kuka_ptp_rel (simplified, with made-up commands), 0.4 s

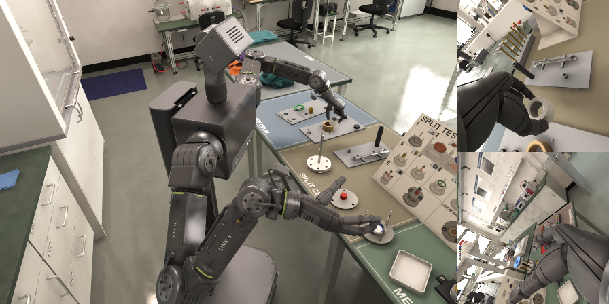R joints 14 53 19 142 47 -66 131, 476 -271 409, 69 73 4, 71 -65 -27, 81, tips 13 -10 103, 18 89 104, 3 90 105, -11 90 102, -24 88 86. L joints 86 111 -99 113 87 -40 -2, 370 511 121, 0 1 -100, -100 6 0, 23, tips 13 -14 105, 13 -62 105, 5 -38 53, -9 -35 47, -18 -35 43. Torso joints 751. Base. Camera 434 -729 852, -36 72 -60, 92 39 -8

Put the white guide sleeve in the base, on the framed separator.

R: PTP_REL {A1 -0.04, A2 0.00, A3 0.07, A4 0.04, A5 0.03, A6 -0.02, A7 0.00}
L: PTP_REL {A1 -1.49, A2 -10.13, A3 1.69, A4 3.17, A5 2.22, A6 -0.51, A7 -5.61}
L: GRIP(7.5)
L: SET_thumb({thumb_x 1.1, thumb_y -0.3, thumb_z 0.0})
